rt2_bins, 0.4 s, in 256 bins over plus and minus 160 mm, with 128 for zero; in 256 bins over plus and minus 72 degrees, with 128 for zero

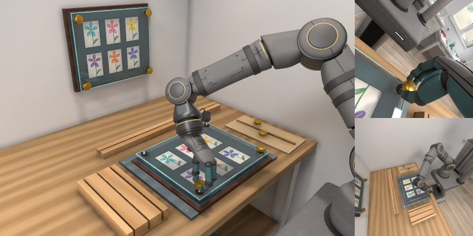R 364 166 65, -2 13 -99, -97 23 5, 19, tips 13 23 104, 20 54 105, 5 55 106. Base. Camera 12 585 511, 64 -62 -45, -68 -73 2

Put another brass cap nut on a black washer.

0 128 129 121 128 128 128 242 128 128 128 128 128 128 128 128 128 128 128 128
